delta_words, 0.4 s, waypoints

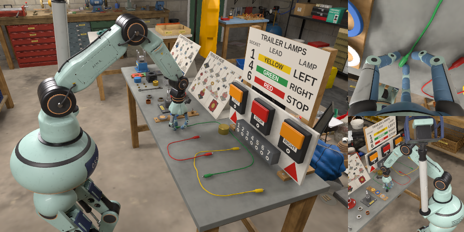R 24 711 1119, 0 100 1, 34 1 -94, 29, tips 0 -22 147, 20 11 146, -20 11 146. Base. Camera 1545, 0 50 87, 100 -1 0

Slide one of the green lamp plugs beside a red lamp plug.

R down 1 close 9t500505500i496498500m504498500
